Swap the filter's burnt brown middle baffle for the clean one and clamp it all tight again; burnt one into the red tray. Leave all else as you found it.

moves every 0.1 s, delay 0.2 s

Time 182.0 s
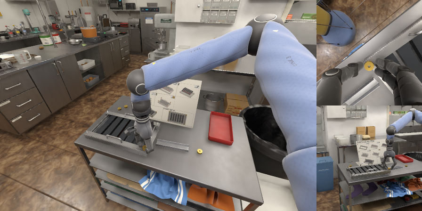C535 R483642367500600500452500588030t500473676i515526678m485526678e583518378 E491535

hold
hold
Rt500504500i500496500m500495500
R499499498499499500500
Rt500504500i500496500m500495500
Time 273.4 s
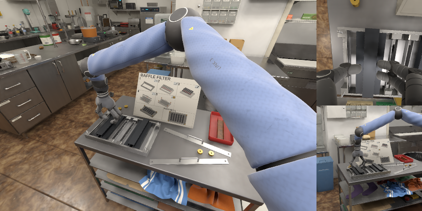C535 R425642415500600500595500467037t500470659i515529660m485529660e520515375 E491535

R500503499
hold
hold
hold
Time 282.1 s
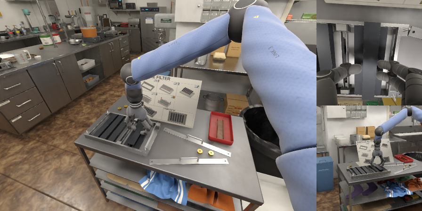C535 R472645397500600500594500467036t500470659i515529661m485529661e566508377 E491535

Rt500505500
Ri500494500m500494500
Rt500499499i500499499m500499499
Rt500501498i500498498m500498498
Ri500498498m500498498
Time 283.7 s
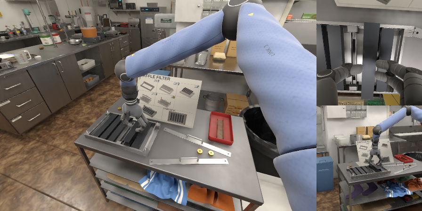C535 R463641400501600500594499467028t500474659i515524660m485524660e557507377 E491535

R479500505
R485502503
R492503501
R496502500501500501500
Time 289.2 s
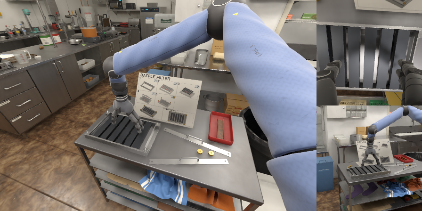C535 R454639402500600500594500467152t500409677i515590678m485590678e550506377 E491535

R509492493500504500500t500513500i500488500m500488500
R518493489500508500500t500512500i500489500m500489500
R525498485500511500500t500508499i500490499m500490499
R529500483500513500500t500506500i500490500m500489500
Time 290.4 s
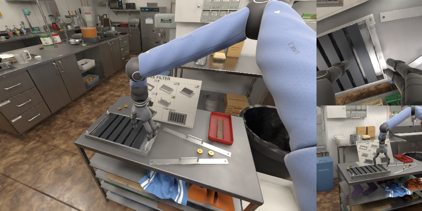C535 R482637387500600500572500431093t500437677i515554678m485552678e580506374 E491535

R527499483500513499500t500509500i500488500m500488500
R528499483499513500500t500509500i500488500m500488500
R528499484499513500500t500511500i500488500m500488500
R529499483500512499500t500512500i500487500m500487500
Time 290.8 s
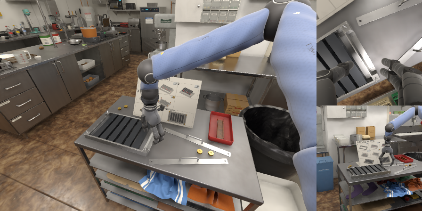C535 R494637381500600500558500419068t500448677i515540678m485538678e592507372 E491535

R528498483500512499500t500512500i500487500m500487500e527501491
R527498483499512499500t500512500i500493500m500494500e528501490
R527499483499513499500t500512500i500494500m500495500e530503490
R528500483499513500500t500513500i500496500e530504488
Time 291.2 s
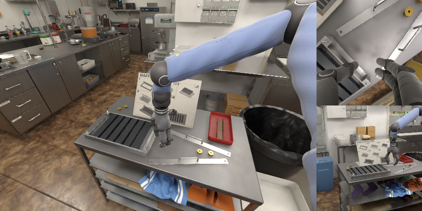C535 R506637374500600500543500410040t500462677i515526679m485524678e604507368 E491535

R528499483500512500500t500501499i500498499m500498499e532504487
R528498483500512499500t500503499i500495499m500495499
R527498483500513499500t500502500i500499500m500499500
R527499484499513499500t500506500i500498500m500498500
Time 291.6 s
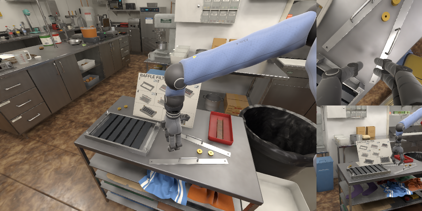C535 R518637367500600500525500403029t500470676i515522678m485521678e617509363 E491535

R528499484499512499500t500507499i500497499m500497499
R528499483500512500500t500502500i500501500m500501500
R526500483500512500500t500501500e530505482
R521504486499510499500
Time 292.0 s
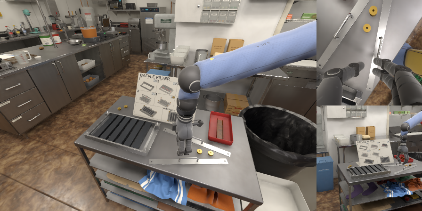C535 R530637361500600500507500400020t500477676i515519677m485519677e630511356 E491535

R513507492499506499500
R505508496500503499500
R501505498
R500502498
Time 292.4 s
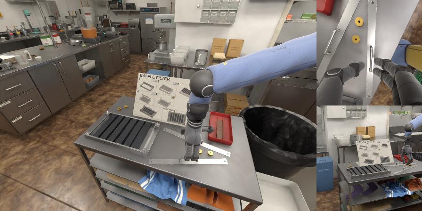C535 R536640358500600500497500400022t500476676i515521678m485521678e635513353 E491535

hold
hold
hold
hold
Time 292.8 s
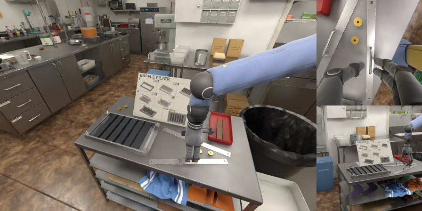C535 R536641357500600500497500400022t500476676i515521678m485521678e635514353 E491535

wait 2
R499504499500498500500
R499510499500496500500
R499514499
R499515499
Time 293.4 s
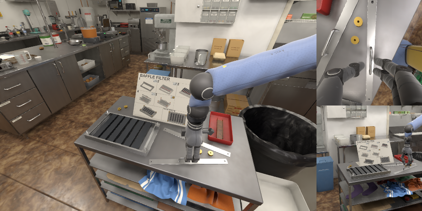C535 R536642357500600500499500400022t500477676i515521678m485521678e635514354 E491535

R499513498
R499509498
R499504498
R499502499
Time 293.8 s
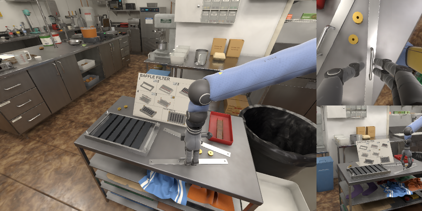C535 R536649357500600500500500400022t500477676i515521678m485521678e634520356 E491535

hold
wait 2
Rt500504500i500495500m500496500
hold
Rt500504500m500496500
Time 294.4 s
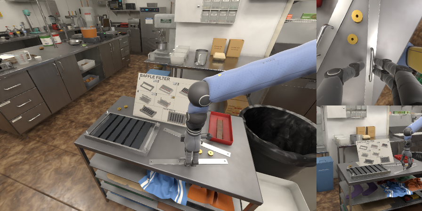C535 R536650357500600500500500400022t500477676i515521678m485521678e634520357 E491535

Rt500504500i500495500m500495500
Rt500504500i500495500
Rt500504500i500495500m500495500
Rt500504500i500495500m500495500
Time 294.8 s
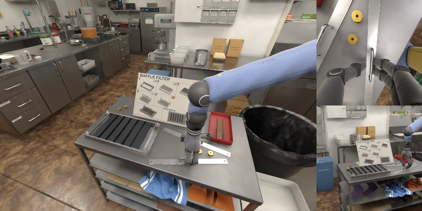C535 R536650357500600500500500400011t500482676i515516678m485516678e634520357 E491535

Rt500504500i500495500m500495500
Rt500504501i500499500m500495500
Rt500504501m500501500
Rt500504501m500501500
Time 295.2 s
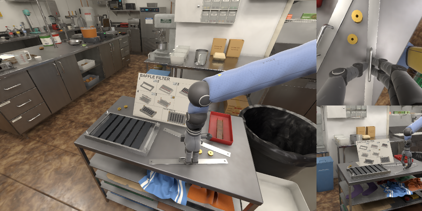C535 R536650357500600500500500400001t500487676i515511678m485511678e634520357 E491535

Rt500504498i500495498m500496498
Rt500512493i500488495m500488495
Rt500519489i500481492m500481492
Rt500520488i500482492m500482492
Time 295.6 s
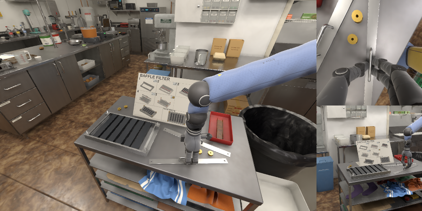C535 R536650357500600500500500400000t500490677i515510678m485510678e634520357 E491535

Rt500517491m500484493
Ri500485493
Rt500517491
hold
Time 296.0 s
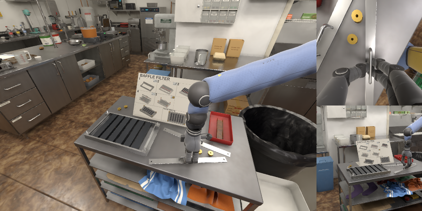C535 R536650357500600500500500400000t500495674i515505676m485504676e634520357 E491535

hold
hold
hold
R499496499
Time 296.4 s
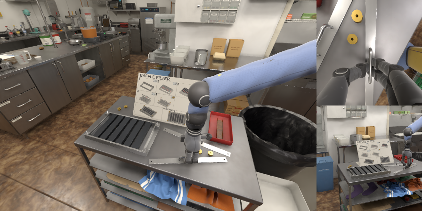C535 R536650357500600500500500400000t500495674i515504676m485504676e634520357 E491535

hold
hold
hold
R499491498e505494495
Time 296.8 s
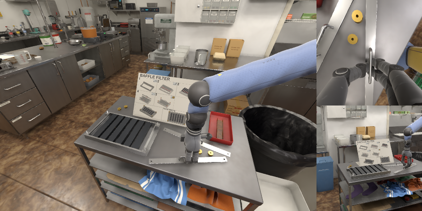C535 R536650357500600500500500400000t500495674i515504676m485504676e634520356 E491535

R499484499e505490493
R498478499e505488492
R495474500e503487493
R491473502500501500500e499485495
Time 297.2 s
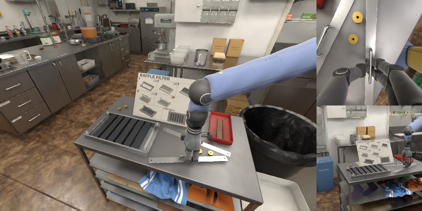C535 R536647357500600500500500400000t500495674i515504676m485504676e634517355 E491535

R486474504e493485499
R477478506500502500500e482487506
R469482509500503500500e474487511
R460489511500504500500e464491518
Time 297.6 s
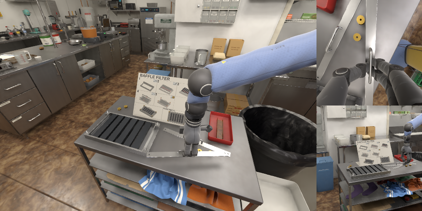C535 R532636359500600500499500400000t500495674i515504676m485504676e630509355 E491535

R454494513500505500500e458495522
R450497514500505500500e453498523
R450498515500505500500e453499521
R450498514500505500500e454501519
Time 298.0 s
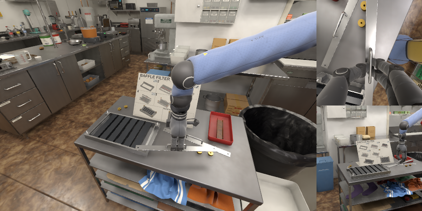C535 R515633364500600500493500400000t500495674i515504676m485504676e612506364 E491535

R450497514501505500500e455501517
R450498514501505501500e455503515
R449498515501505501500e456502513
R450498515500505501500e455503511
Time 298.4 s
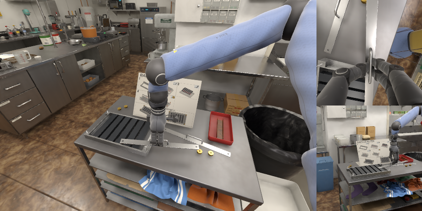C535 R495632370501600500485500401000t500495674i515504676m485504676e591505372 E491535

R450498515501504500500
R451497514501505500500
R450498514501505501500
R449498515501505501500e457507506
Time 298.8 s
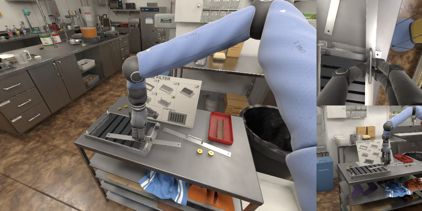C535 R474633377501600499479500402000t500495674i515504676m485504676e571506376 E491535

R451498515501505500500e455506504
R454497513501504500500e457505502
R458498511501504501500e462504500
R468499509501503501500e472505500
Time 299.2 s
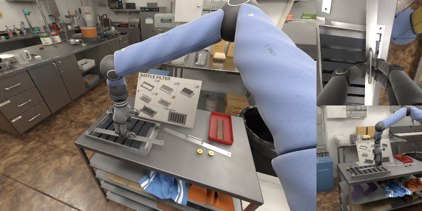C535 R453633383501600499471499404000t500495674i515504676m485504676e552508378 E491535

R479500505501502501500
R489501502
R495502500
hold
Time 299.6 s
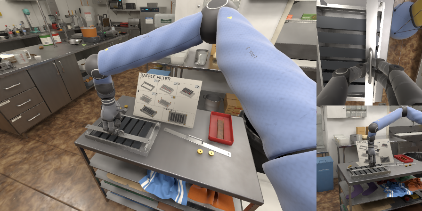C535 R442633387500600499468499405000t500495674i515504676m485504676e544510378 E491535

hold
hold
hold
hold
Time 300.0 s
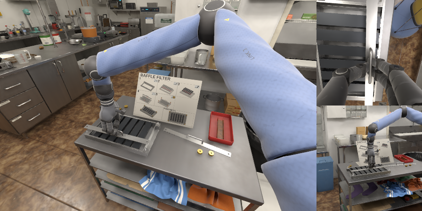C535 R441634387500600500468500405000t500495674i515504676m485504676e543510378 E491535

hold
hold
hold
R499498499
R499499499
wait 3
R498499494500501499500
R497500490500502499500
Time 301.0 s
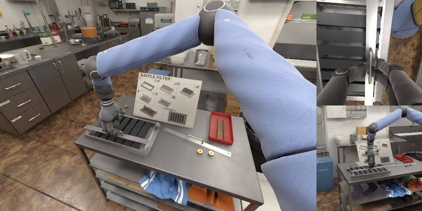C535 R441634387500600500468500405000t500495674i515504676m485504676e543511378 E491535

R496501487500502500500
R496501488500502500500
R497502492
R498504496
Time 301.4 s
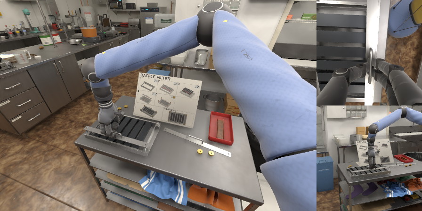C535 R440636383500600500465500406000t500495674i515504676m485504676e542512378 E491535

R499506498
R499507499
R499508499
R500509499
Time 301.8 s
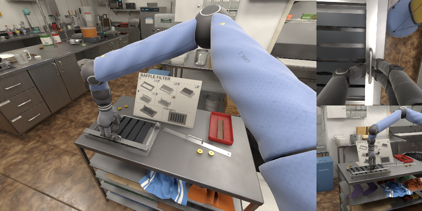C535 R440639382500600500465500406000t500495674i515504676m485504676e541514379 E491535

R500507499
R499504499
hold
hold
